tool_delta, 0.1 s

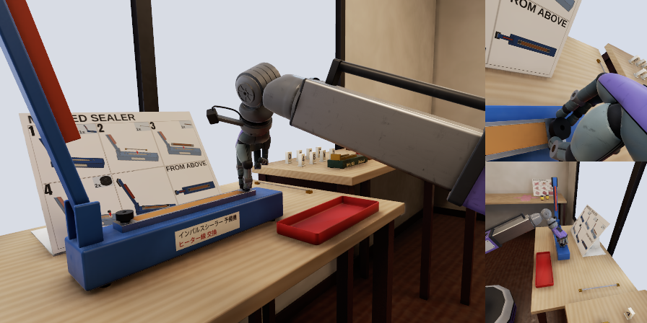R 3 141 682, -1 100 0, -11 0 99, 24, tips 16 28 121, 24 66 123, 6 67 123, -9 31 74, -17 31 64. Base. Camera 236, 0 13 99, 100 4 0

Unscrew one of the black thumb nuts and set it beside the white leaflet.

R501500499500499544499t499500500i500498501m500501500r500501503l499502507 B500500500
